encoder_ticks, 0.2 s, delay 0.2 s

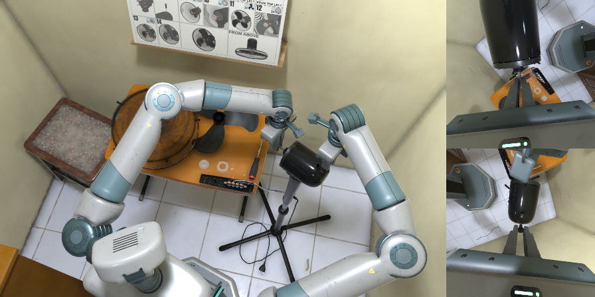R joints 115 41 -94 92 -72 103 -24, 612 -267 1105, 0 -2 -100, 97 -24 1, 15. L joints 112 1 -112 71 -59 75 139, 654 -85 979, 0 -6 -100, -97 22 -1, 7. Torso joints 626. Base. Camera 29 -257 2259, 37 23 -90, 48 -88 -3
3359,2520,983,3098,1233,3220,1773,15,3328,2056,768,2854,1374,2901,3632,7,626,0,0,2048

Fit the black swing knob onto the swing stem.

3343,2507,982,3111,1222,3201,1784,0,3328,2055,768,2853,1373,2901,3633,0,626,0,0,2048
